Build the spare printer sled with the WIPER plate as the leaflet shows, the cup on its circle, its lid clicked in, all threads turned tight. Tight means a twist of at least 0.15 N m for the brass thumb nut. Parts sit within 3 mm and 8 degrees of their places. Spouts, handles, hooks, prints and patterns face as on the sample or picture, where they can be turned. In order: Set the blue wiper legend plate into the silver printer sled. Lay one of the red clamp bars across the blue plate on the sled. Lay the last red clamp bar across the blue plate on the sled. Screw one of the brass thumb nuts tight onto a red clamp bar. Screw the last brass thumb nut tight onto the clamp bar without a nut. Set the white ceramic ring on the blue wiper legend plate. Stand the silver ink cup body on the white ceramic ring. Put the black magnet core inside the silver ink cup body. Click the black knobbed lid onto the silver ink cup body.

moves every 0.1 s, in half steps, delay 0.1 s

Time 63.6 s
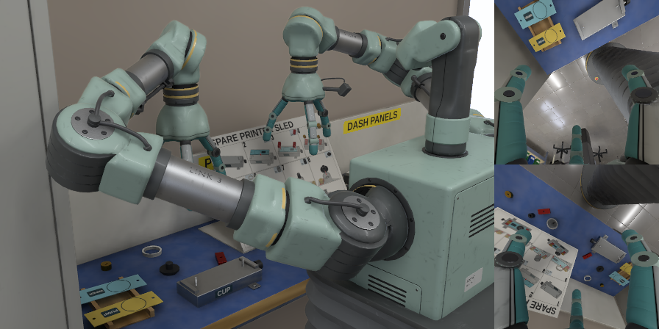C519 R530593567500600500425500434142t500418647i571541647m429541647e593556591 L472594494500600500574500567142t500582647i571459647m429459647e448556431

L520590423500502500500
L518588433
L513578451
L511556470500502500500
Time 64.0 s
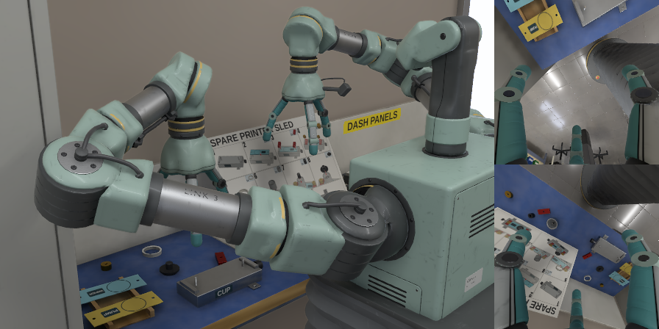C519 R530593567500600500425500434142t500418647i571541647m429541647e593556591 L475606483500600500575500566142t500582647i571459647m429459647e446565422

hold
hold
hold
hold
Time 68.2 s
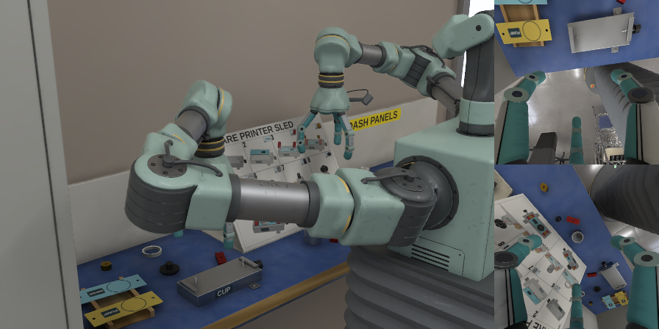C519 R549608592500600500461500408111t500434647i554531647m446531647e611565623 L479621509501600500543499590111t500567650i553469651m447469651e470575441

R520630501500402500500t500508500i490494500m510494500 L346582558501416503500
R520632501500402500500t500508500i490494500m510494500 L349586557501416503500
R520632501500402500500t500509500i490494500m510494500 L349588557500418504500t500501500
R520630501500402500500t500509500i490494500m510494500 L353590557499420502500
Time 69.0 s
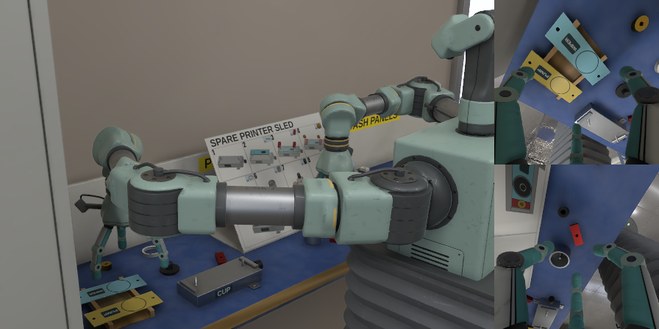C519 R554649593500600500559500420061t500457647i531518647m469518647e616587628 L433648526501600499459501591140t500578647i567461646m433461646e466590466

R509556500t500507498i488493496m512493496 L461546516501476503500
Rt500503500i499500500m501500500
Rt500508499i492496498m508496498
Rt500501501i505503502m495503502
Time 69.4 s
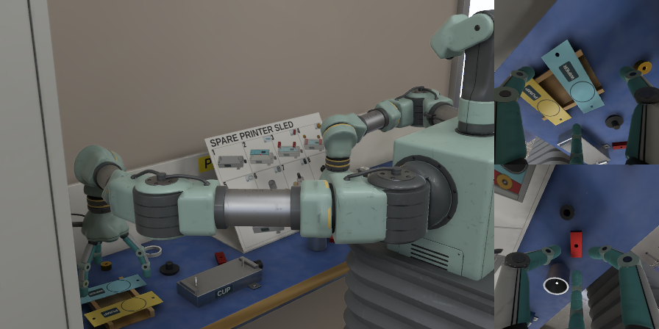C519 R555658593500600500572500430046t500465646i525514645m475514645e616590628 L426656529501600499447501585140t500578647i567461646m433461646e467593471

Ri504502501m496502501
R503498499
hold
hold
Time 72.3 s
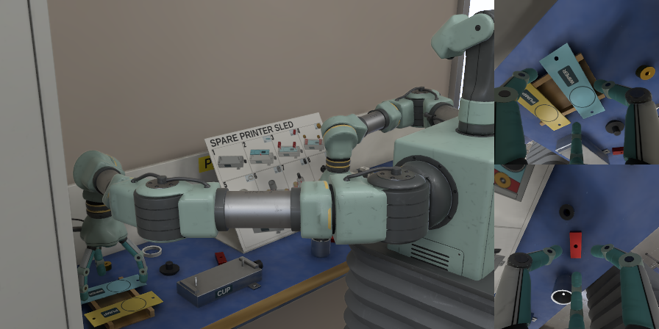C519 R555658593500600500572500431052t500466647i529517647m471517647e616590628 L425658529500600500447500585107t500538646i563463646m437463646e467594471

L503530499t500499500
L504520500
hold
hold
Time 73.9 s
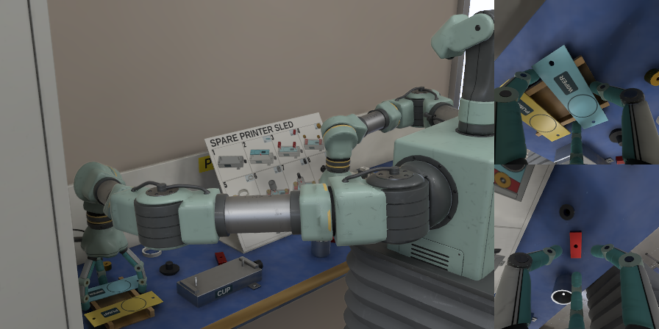C519 R555658593500600500572500431052t500466647i529517647m471517647e616590628 L425664529500600501448500585097t500531647i560465647m440465647e467597471

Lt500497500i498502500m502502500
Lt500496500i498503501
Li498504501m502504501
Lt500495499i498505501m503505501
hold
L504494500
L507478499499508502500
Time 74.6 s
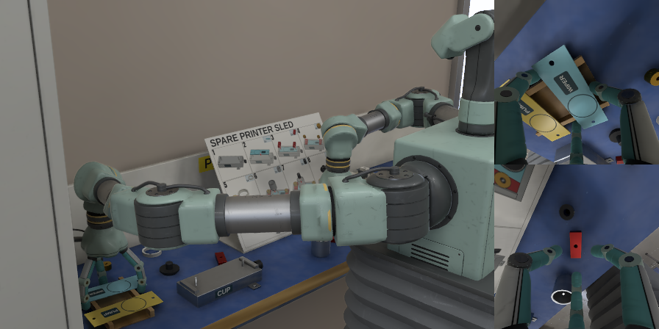C519 R555658593500600500572500431052t500466647i529517647m471517647e616590628 L425663529500600501448500585095t500531648i559466647m441466647e467597471

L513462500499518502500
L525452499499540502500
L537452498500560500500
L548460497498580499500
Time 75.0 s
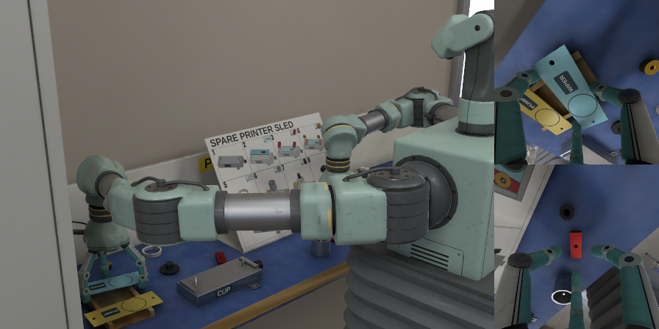C519 R555658593500600500572500431052t500466647i529517647m471517647e616590628 L427659529499600500457499590095t500531648i559466647m442466647e467595470

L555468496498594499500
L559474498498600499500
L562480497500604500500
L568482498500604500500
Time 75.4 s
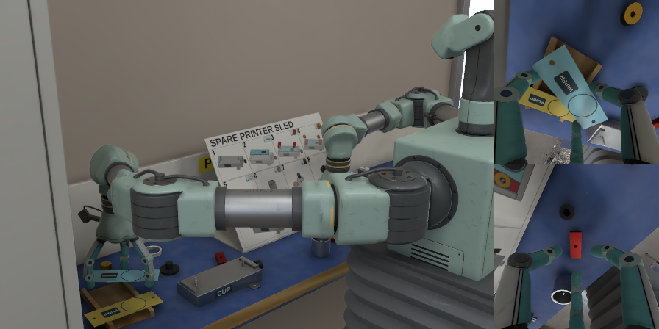C519 R555658593500600500572500431052t500466647i529517647m471517647e616590628 L435654529499600500508500600095t500531648i559466647m442466647e466590465

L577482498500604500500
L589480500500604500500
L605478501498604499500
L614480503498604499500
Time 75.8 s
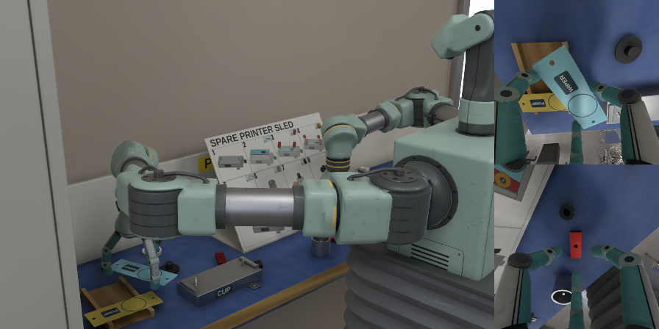C519 R555658593500600500572500431052t500466647i529517647m471517647e616590628 L445652529499600500552500585095t500531648i559466647m442466647e466588461

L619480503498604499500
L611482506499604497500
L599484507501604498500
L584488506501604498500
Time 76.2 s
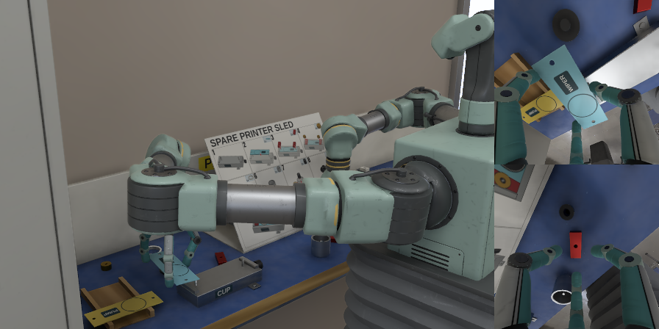C519 R555658593500600500572500431052t500466647i529517647m471517647e616590628 L463650530500600500591500541095t500531648i559466647m442466647e467585459

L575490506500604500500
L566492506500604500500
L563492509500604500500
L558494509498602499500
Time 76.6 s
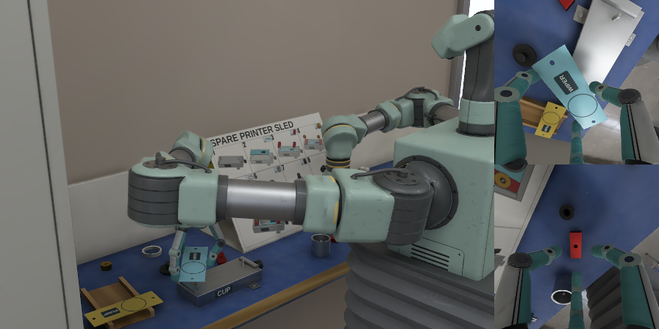C519 R555658593500600500572500431052t500466647i529517647m471517647e616590628 L472649531500600500600500495095t500531648i559466647m442466647e467583460

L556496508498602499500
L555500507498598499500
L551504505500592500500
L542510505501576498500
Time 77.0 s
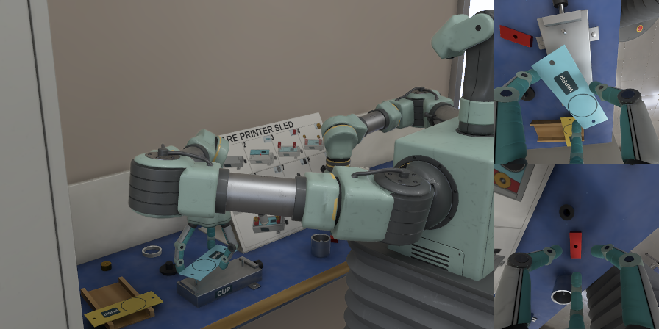C519 R555658593500600500572500431052t500466647i529517647m471517647e616590628 L481649532500600500584500446095t500531648i559466647m442466647e467580463

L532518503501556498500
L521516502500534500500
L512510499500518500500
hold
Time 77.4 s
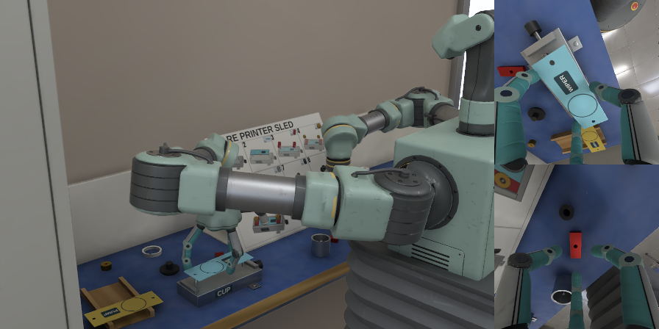C519 R555658593500600500572500431052t500466647i529517647m471517647e616590628 L485651533500600500565500424095t500531648i559466647m442466647e467580465

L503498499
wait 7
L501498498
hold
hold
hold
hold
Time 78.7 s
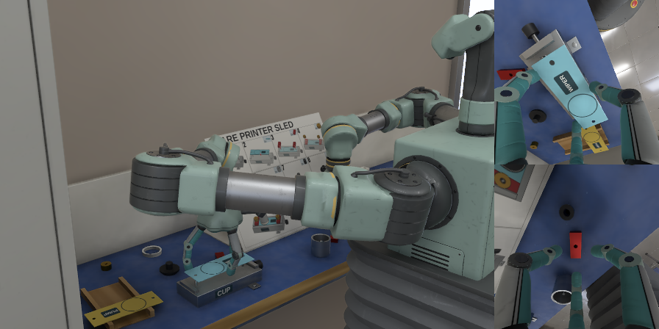C519 R555658593500600500572500431052t500466647i529517647m471517647e616590628 L485652532500600500564500423095t500531648i559466647m442466647e467580465

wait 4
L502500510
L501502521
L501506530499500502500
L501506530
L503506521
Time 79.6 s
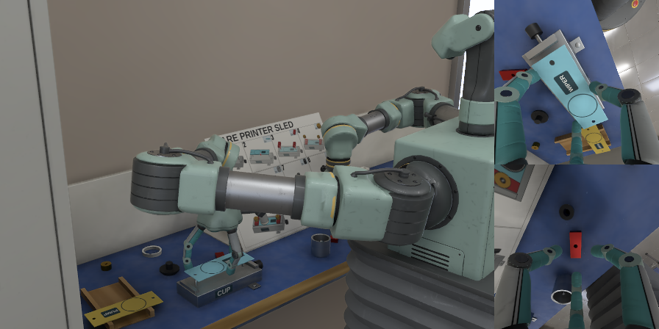C519 R555658593500600500572500431052t500466647i529517647m471517647e616590628 L485652535500600500564500423095t500531648i559466647m442466647e467581468

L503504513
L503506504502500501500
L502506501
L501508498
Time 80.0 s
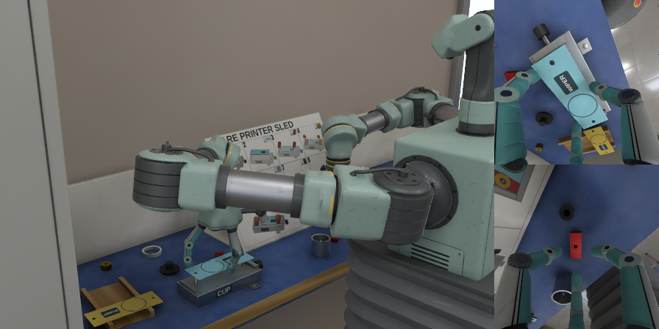C519 R555658593500600500572500431052t500466647i529517647m471517647e616590628 L485653538500600500564500423095t500531648i559466647m442466647e467581471

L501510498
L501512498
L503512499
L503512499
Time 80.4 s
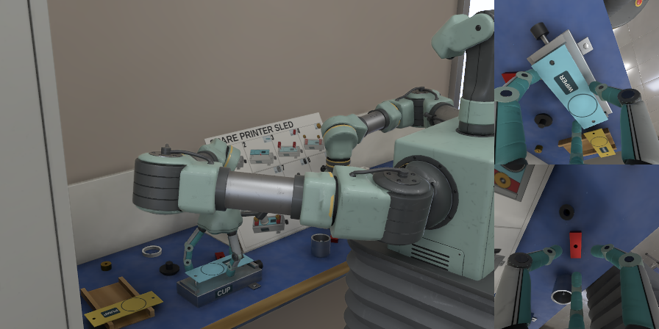C519 R555658593500600500572500431052t500466647i529517647m471517647e616590628 L485655537499600500564500423095t500531648i559466647m442466647e467582471

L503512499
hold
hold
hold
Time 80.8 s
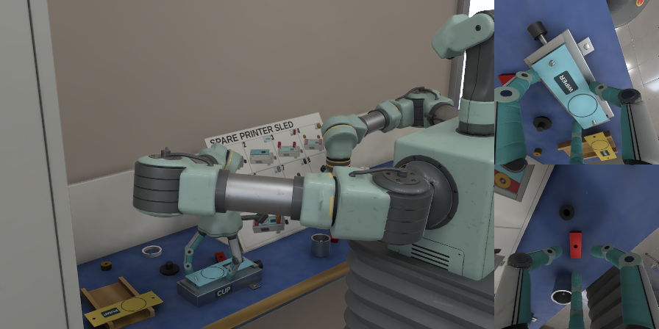C519 R555658593500600500572500431052t500466647i529517647m471517647e616590628 L485657538499600500564501423095t500531648i559466647m442466647e467584471

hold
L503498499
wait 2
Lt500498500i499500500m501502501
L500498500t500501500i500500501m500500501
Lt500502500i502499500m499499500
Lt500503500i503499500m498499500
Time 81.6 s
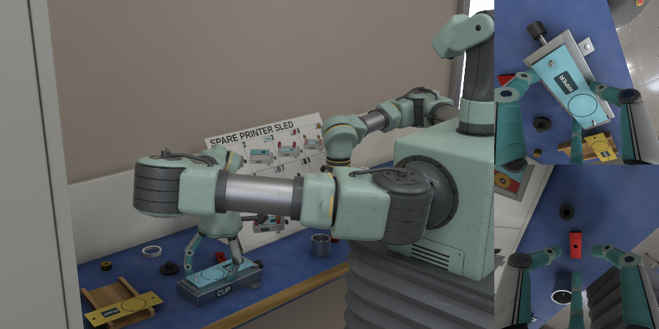C519 R555658593500600500572500431052t500466647i529517647m471517647e616590628 L485658538499600500564501423097t500532648i560465647m441466647e467584471

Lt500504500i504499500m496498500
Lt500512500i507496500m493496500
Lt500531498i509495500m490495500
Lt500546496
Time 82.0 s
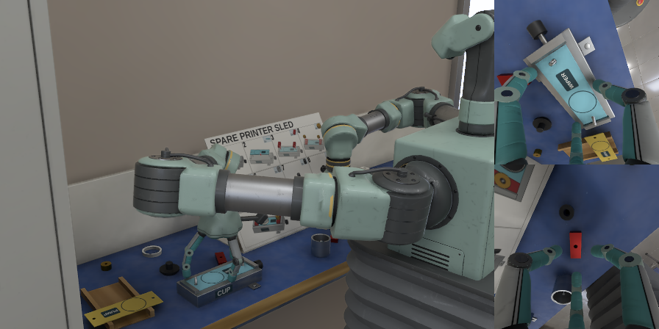C519 R555658593500600500572500431052t500466647i529517647m471517647e616590628 L485658538499600500564500423112t500540648i566462647m435462647e467584471

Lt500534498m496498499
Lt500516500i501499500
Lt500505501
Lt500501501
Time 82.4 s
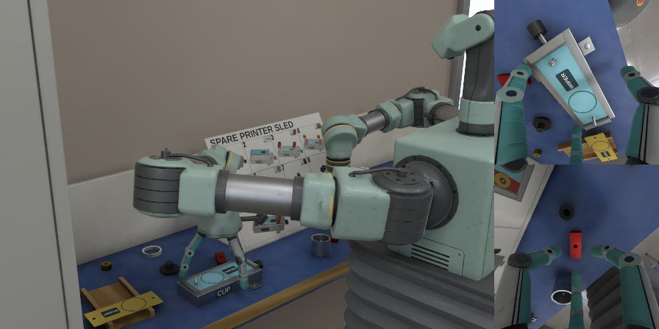C519 R555658593500600500572500431052t500466647i529517647m471517647e616590628 L485658538499600500564501423142t500580646i571459647m429459647e467584471

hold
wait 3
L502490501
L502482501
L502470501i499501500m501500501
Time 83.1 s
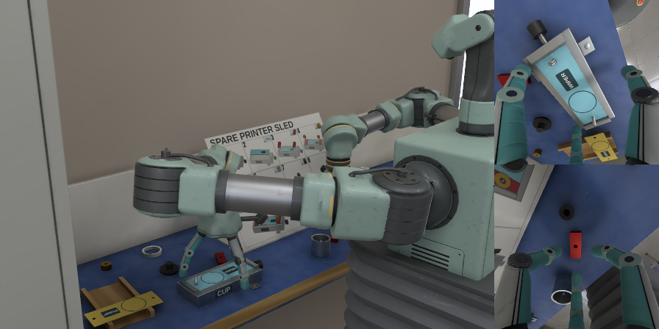C519 R555658593500600500572500431052t500466647i529517647m471517647e616590628 L485657538499600500564501423142t500581647i572459647m429459646e467583471

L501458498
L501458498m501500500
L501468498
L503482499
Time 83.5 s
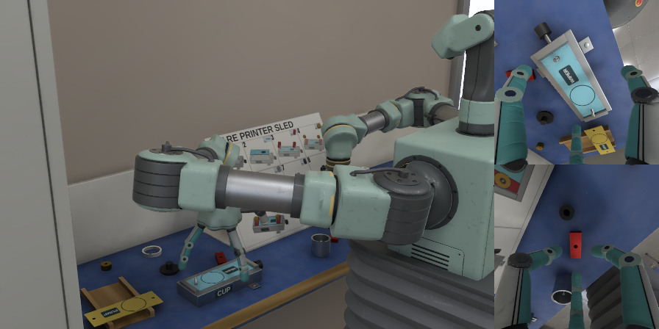C519 R555658593500600500572500431052t500466647i529517647m471517647e616590628 L485652538499600500564501423142t500581647i570460647m430459647e467581471

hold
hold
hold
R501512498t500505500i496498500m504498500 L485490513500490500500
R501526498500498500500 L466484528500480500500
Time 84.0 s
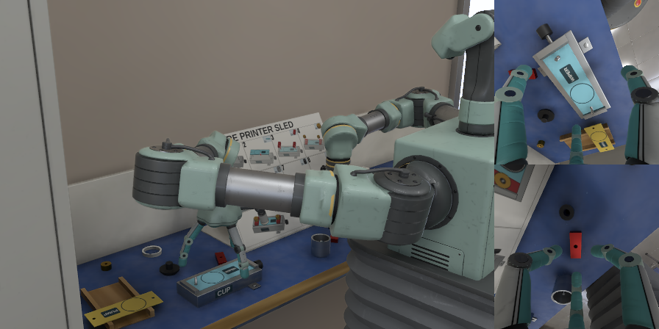C519 R555658593500600500572500431052t500466647i529517647m471517647e616590628 L485651538499600500564501423142t500581647i570460647m430459647e467580471

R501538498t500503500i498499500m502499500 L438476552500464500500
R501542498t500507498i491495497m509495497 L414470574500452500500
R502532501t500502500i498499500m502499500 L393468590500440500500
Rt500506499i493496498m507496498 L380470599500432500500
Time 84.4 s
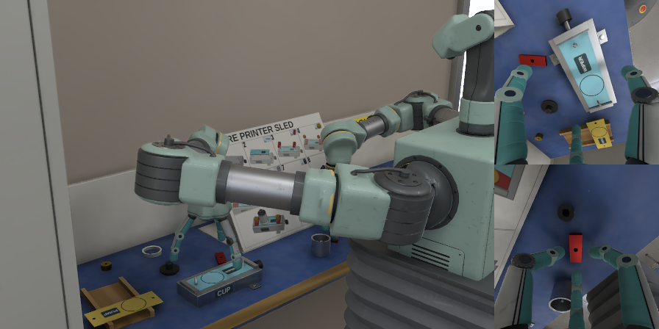C519 R555662593501600500573500431041t500471646i525514646m475514646e615593628 L478649544500600500574500432142t500581647i570460647m430459647e468579475

Rt500498501i502501501m498501501 L379476601500430500500
L383482596502432501500
L402488581502442501500
L422492562501456503500
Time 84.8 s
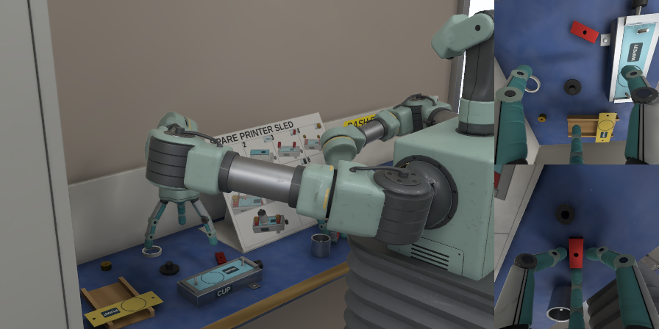C519 R555665594500600500573500431036t500473646i522513646m478513646e615595628 L460645559501600499592499461142t500581647i570460647m430459647e471578489

L453496537501472503500
L475496519
hold
hold
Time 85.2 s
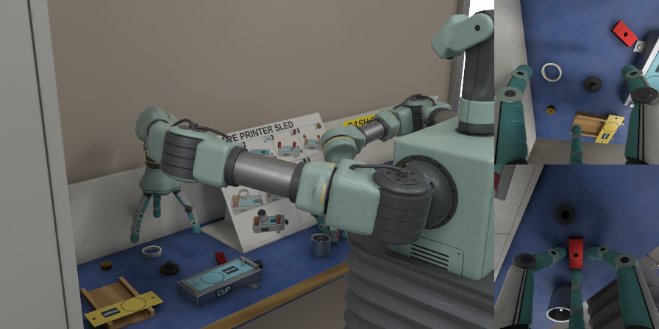C519 R555665594500600500573500431039t500472647i524514646m476514646e615595628 L450645567500600500598500480142t500581647i570460647m430459647e475580500

hold
hold
R501498498t500504500i497498500m503498500
Rt500509500i493496500m507496500
Rt500504499i495497499m505497499
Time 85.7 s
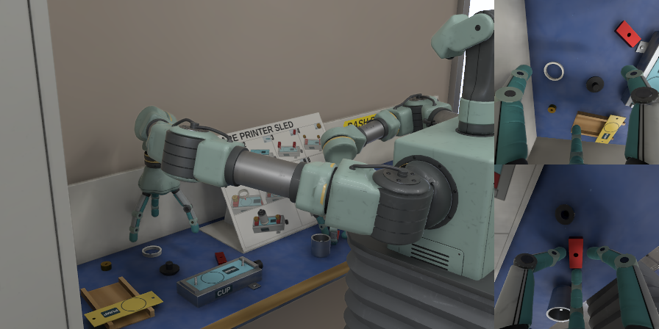C519 R555665594500600500573500431036t500474647i522513646m478513646e616595628 L449645567500600500598500480142t500581647i570460647m430459647e475580501

Rt500503500i498499500m502499500
Rt500505500i497498500m503498500
Rt500504501
Rt500504500i497498500m503498500
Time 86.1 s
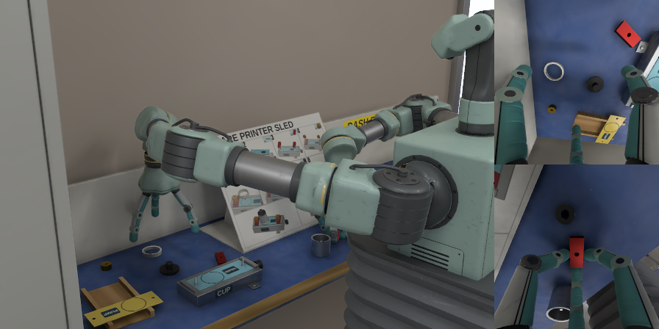C519 R555665593500600500573500431025t500480647i518510646m482510646e615595628 L449645567500600500598500480142t500581647i570460647m430459647e475580501

Rt500503498i496498498m504498498
Rt500508496i490494495m510494495
Rt500512493i485491491m515491491
R501494498t500508496i490494495m510494495
R501474498m509495496
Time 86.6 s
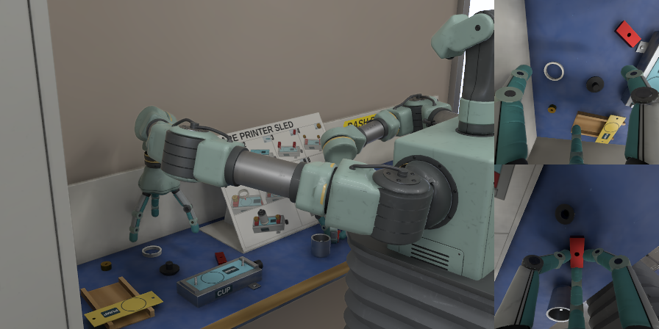C519 R555665593500600500573500431020t500482646i516510646m484509645e615595628 L449645567500600500598500480142t500581647i570460647m430459647e475580501

R498450495499498502500
R486418484499490502500
R468400466500476500500
R435412437500456500500
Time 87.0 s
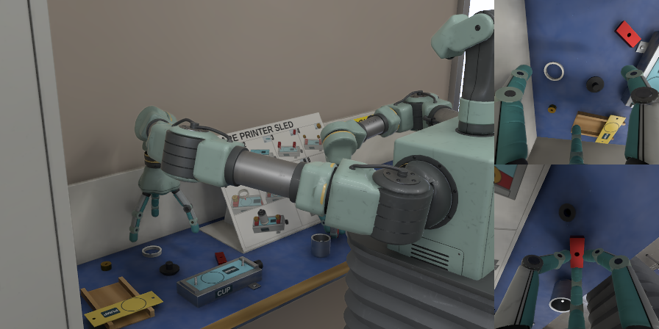C519 R555660593500600499573500432021t500482646i516510646m484509646e615592628 L449645567500600500598500480142t500581647i570460647m430459647e475580501

R407440409500438500500
R382468390500428500500
R371482382500424500500
R365486381502428501500
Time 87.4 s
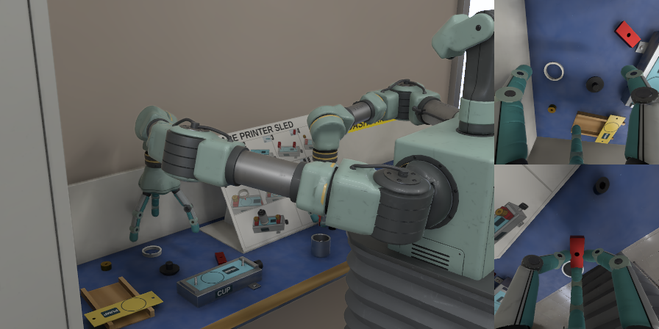C519 R541649581500600500590500457021t500482646i516510646m484509646e595583620 L449645567500600500598500480142t500581647i570460647m430459647e475580501

R363488381500432500500
R363490381499438502500
R365490381499444502500
R371494387499452502500t500508497i490493495m510494495
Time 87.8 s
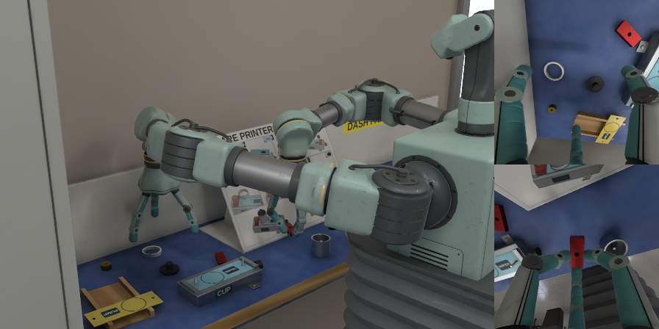C519 R523648566501600500599499487021t500482646i516510646m484509646e577581609 L449645567500600500598500480142t500581647i570460647m430459647e475580500

R383498395501458503500t500509496i489492494m511493494
R406510415501468503500t500511495i487491493m513492493
R433520438501476503500t500512495
R462520463i486491492
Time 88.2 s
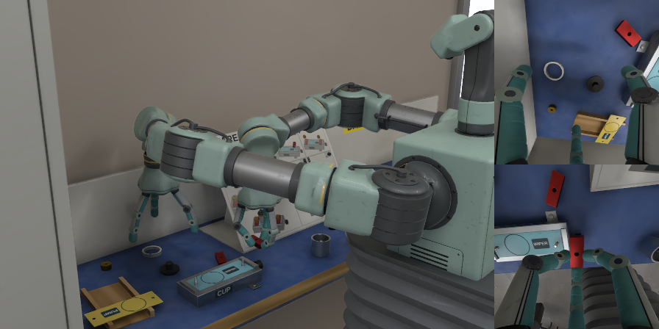C519 R504648550501600500599499510020t500482646i516509646m484509645e561580591 L449645567500600500598500480142t500581647i570460647m430459647e475580500

Rt500508497i491494495m508496496
hold
hold
Rm508495496
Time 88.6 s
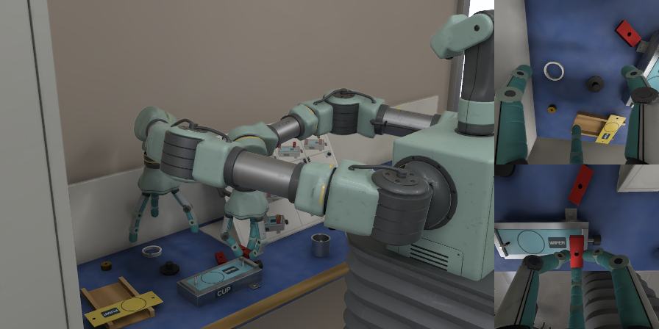C519 R499651545500600500599500516021t500482646i516509646m485509645e557582585 L449645567500600500598500480142t500581647i570460647m430459647e475580501

hold
hold
hold
hold
hold
hold
R504496502
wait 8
R503500499501500503500
R504502497502498505500
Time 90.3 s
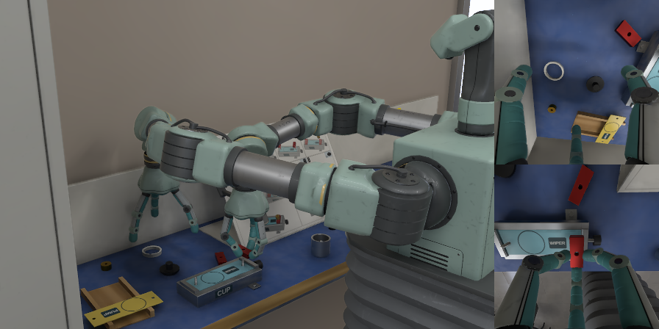C519 R499650545500600500599500516021t500482646i516509646m484509645e557582585 L449645567500600500598500480142t500581647i570460647m430459647e475580501

R502506496504498506500
R503508499
R503510499
R504512500
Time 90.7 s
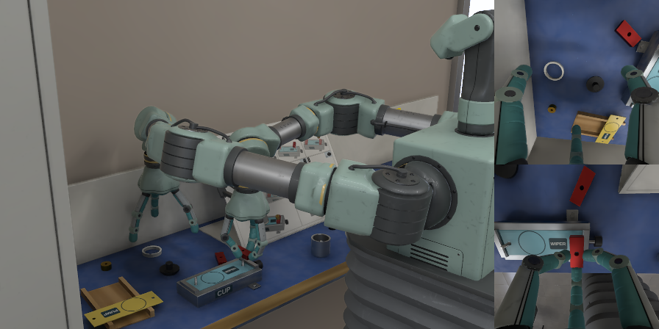C519 R499652545498600502599502517021t500482646i516509646m484509645e557582585 L449645567500600500598500480142t500581647i570460647m430459647e475580501

R504512500
R503512499
R503512499
R503512499
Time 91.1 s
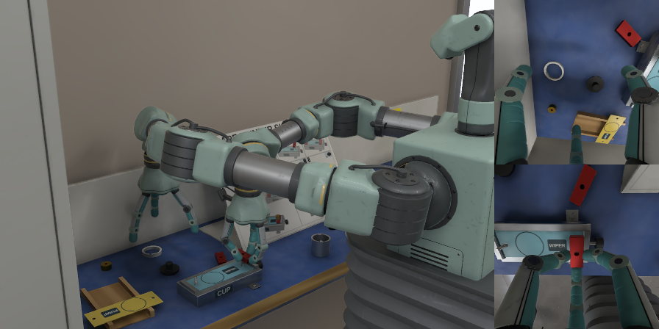C519 R499653545497600502599502517021t500482646i516509646m484509645e557584585 L449645567500600500598500480142t500581647i570460647m430459647e475580501

R503512499
R504512500
hold
R504504500
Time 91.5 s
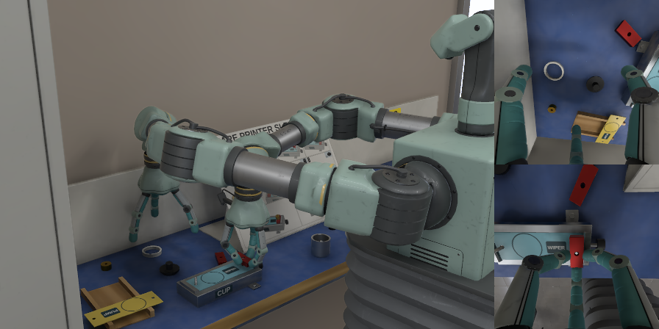C519 R499656545497600502599502517021t500482646i516509646m484509645e557585585 L449645567500600500598500480142t500581647i570460647m430459647e475580501

hold
hold
Rt500509496m507495497
hold
